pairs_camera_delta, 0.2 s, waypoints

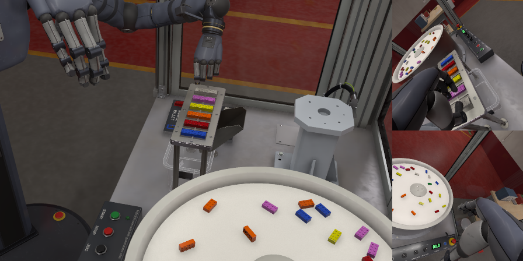R -172 -108 665, -6 78 62, 68 49 -55, 96, tips 15 -12 123, 21 106 124, 4 106 125, -13 107 122, -28 104 102. L 10 -142 1323, -8 83 56, 18 -54 82, 10, tips 17 -29 106, 17 -65 108, 6 -44 74, -10 -40 66, -22 -39 59. Base. Camera 1721, 6 -78 -62

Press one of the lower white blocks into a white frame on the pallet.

R: position x=+0 y=+0 z=+0 | L: position x=+0 y=+1 z=+1 rotation rx=+0.0 ry=-0.1 rz=-0.2 grip=+1 thumb thumb_x=+0 thumb_y=+1 thumb_z=+0 index index_x=+0 index_y=+0 index_z=+0 middle middle_x=+0 middle_y=+0 middle_z=+0 ring ring_x=+0 ring_y=+0 ring_z=+0 little little_x=+1 little_y=+0 little_z=-1 | base forward=+0 left=+0 turn_left=+0.0
